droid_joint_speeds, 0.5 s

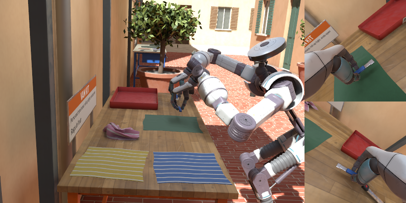R joints 149 53 -105 122 -112 74 -106, 714 -160 942, -1 -2 -100, 100 -1 0, 12, tips 22 38 154, 30 69 155, 6 70 154. L joints 102 47 -48 122 54 -98 52, 716 164 944, 1 1 -100, -99 10 -1, 11, tips 21 -36 154, 30 -69 154, 5 -66 155. Torso joints 270. Base. Camera 878 2013 1459, 0 -97 -26, -100 -2 4

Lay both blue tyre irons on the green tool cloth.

[0.00, 0.00, 0.00, 0.00, 0.00, 0.00, 0.00, 1.00, 0.000, 0.000, 0.000, 0.000, 0.000, 0.000, 0.000, 0.000, 0.000, 0.00, 0.00, 0.00, 0.00, 0.00, 0.00, 0.00, 1.00, 0.000, 0.000, 0.000, 0.000, 0.000, 0.000, 0.000, 0.000, 0.000, 0.000, -0.007, 0.128, -0.002]
